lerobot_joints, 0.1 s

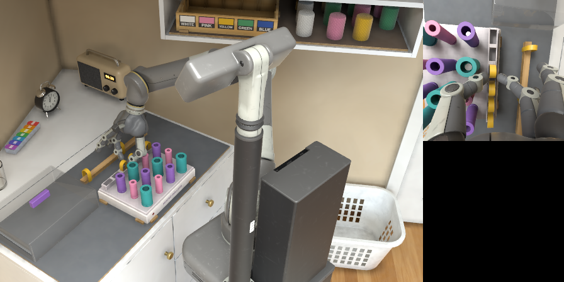R joints 53 49 69 102 -51 68 -10, 610 42 911, -1 32 -95, 97 25 7, 16, tips 0 -21 175, 30 98 175, 0 18 178, -30 99 175. Torso joints 683. Base. Camera -505 680 1986, 57 -53 -62, -68 -74 1
{"j1.pos": 53.1, "j2.pos": 49.4, "j3.pos": 69.4, "j4.pos": 101.7, "j5.pos": -50.8, "j6.pos": 68.3, "j7.pos": -10.1, "grip.pos": 10, "thumb_x.pos": 0.0, "thumb_y.pos": -21.4, "thumb_z.pos": 175.3, "index_x.pos": 30.3, "index_y.pos": 97.7, "index_z.pos": 174.8, "middle_x.pos": 0.0, "middle_y.pos": 17.6, "middle_z.pos": 177.9, "ring_x.pos": -30.3, "ring_y.pos": 98.8, "ring_z.pos": 174.9, "t1.pos": 682.8, "forward.pos": 0.0, "left.pos": 0.0, "turn_left.pos": 0.0}

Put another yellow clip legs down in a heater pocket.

{"j1.pos": 52.5, "j2.pos": 46.7, "j3.pos": 69.7, "j4.pos": 101.3, "j5.pos": -49.2, "j6.pos": 67.8, "j7.pos": -5.2, "grip.pos": 12, "thumb_x.pos": 0.0, "thumb_y.pos": -21.7, "thumb_z.pos": 175.2, "index_x.pos": 30.3, "index_y.pos": 114.7, "index_z.pos": 164.8, "middle_x.pos": 0.0, "middle_y.pos": 19.1, "middle_z.pos": 177.9, "ring_x.pos": -30.3, "ring_y.pos": 114.7, "ring_z.pos": 164.9, "t1.pos": 682.9, "forward.pos": 0.2, "left.pos": 0.0, "turn_left.pos": 0.0}
